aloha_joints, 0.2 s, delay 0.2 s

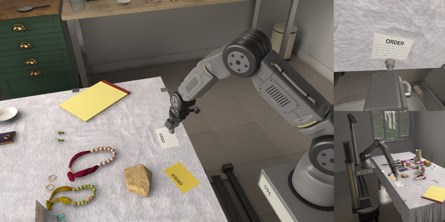R joints 47 48 -10 98 21 19 -100, 385 -448 49, 17 -23 -96, 45 -85 28, 40. Torso joints 461. Base. Camera 602 400 843, -18 -77 -62, -97 25 -2
[0.812, 0.840, -0.172, 1.707, 0.374, 0.335, -1.741, 1.00, 0.461, 0.000, 0.000, 0.000]

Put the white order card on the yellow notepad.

[0.785, 0.867, -0.207, 1.680, 0.427, 0.371, -1.776, 1.00, 0.462, 0.000, 0.000, 0.000]
